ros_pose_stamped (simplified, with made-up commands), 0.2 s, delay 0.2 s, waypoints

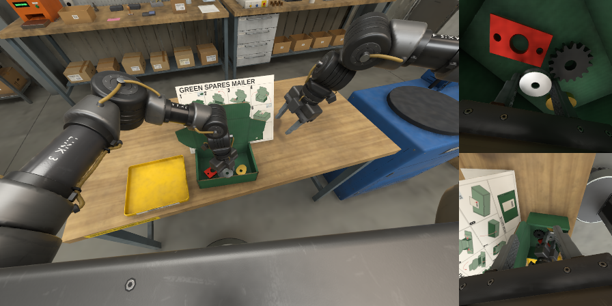R 519 -239 230, 12 30 -95, -92 -34 -22, 60. L 451 -27 17, -13 -11 -99, 66 -76 0, 52. Base. Head -5 55. Camera 122 -9 641, 57 -5 -82, -9 -100 0
right_pose: {position: {x: 0.5193, y: -0.2394, z: 0.2299}, orientation: {x: -0.817, y: 0.553, z: 0.038, w: 0.161}}
right_gripper: {position: 0.0598}
left_pose: {position: {x: 0.4511, y: -0.0268, z: 0.0173}, orientation: {x: 0.933, y: 0.349, z: -0.079, w: 0.030}}
left_gripper: {position: 0.0518}
base: {forward: 0.0000, left: 0.0000, turn_left: 0.000}
head: {pan: -0.089, tilt: 0.961}

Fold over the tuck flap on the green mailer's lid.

right_pose: {position: {x: 0.5387, y: -0.1567, z: 0.3116}, orientation: {x: -0.765, y: 0.612, z: 0.078, w: 0.184}}
right_gripper: {position: 0.0801}
left_pose: {position: {x: 0.4519, y: -0.0133, z: 0.1116}, orientation: {x: 0.933, y: 0.349, z: -0.079, w: 0.030}}
left_gripper: {position: 0.0566}
head: {pan: -0.088, tilt: 0.960}
